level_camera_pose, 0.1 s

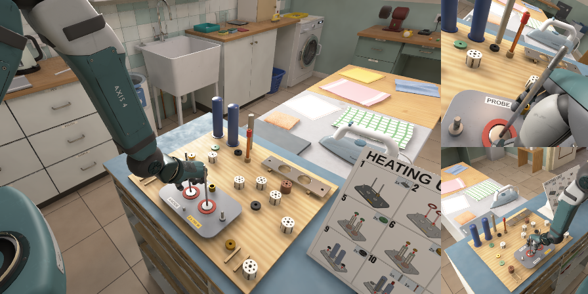R -95 526 521, -13 95 28, 91 0 41, 31, tips 15 15 124, 15 78 125, 6 44 74. Base. Camera 592, -1 60 80, 100 2 0
R476632380487595528591500541031t500500500i500500500m500500500 B500500500

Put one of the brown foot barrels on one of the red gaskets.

R476621380487595528591500541031i500500499
